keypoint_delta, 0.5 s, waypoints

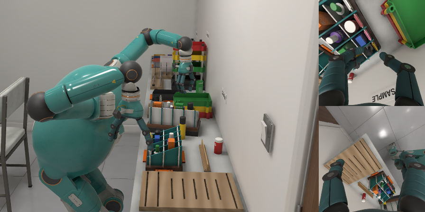R -82 540 1190, 0 100 0, -87 0 50, 126, tips 0 -75 145, 12 74 146, -12 74 146. L 150 578 1916, 8 100 -2, 70 -4 71, 35, tips 0 26 145, 12 -25 146, -12 -26 146. Base. Camera 754, 1 33 94, 100 -2 0

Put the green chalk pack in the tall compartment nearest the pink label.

R500500500t500500500i500500500m500500500 L529500657483496528541499507t500500500i500500500m500500500
